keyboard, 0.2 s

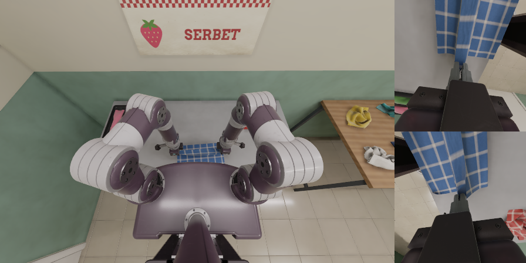R 157 795 281, 0 100 1, -3 -1 100, 2. L -127 795 274, 0 100 1, 3 1 -100, 8. Base. Head 0 62. Camera 1726, 0 88 47, 100 0 0

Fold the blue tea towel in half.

R> d1 f19 s19 x1 L> d2 f19 s21 x3
